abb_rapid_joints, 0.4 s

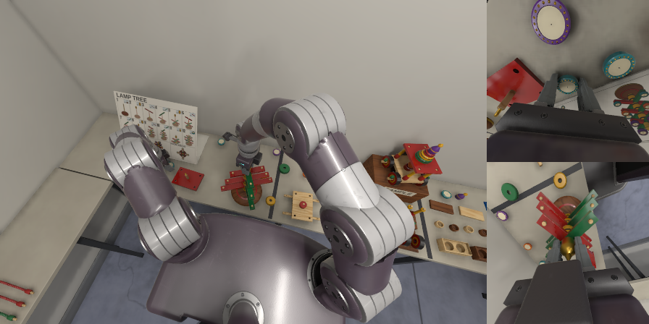R joints -43 31 29 87 0 34 144, 367 96 240, 0 0 -100, -98 19 0, 28. L joints 49 71 37 39 22 35 -111, 397 510 19, 15 -15 -98, 69 72 0, 39. Torso joints 859. Base. Camera 7 20 918, 49 13 -86, 25 -97 0
T_ROB_R: MoveAbsJ [-42.8,30.9,28.5,86.6,-0.4,33.8,143.9], vmax, fine, tool0;
T_ROB_R: g_MoveTo 27.9;
T_ROB_L: MoveAbsJ [49.3,71.4,37.1,39.3,21.6,34.7,-111.4], vmax, fine, tool0;
T_ROB_L: g_MoveTo 39.2;
Set_torso [858.7];
Set_base [0.0,0.0,0.0];

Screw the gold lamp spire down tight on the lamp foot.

T_ROB_R: MoveAbsJ [-42.8,31.2,28.5,86.3,-0.3,34.1,167.0], vmax, fine, tool0;
T_ROB_R: g_MoveTo 0.8;
T_ROB_L: MoveAbsJ [49.3,71.6,37.1,39.3,21.6,34.5,-111.4], vmax, fine, tool0;
T_ROB_L: g_MoveTo 29.3;
Set_base [0.0,-0.1,0.0];
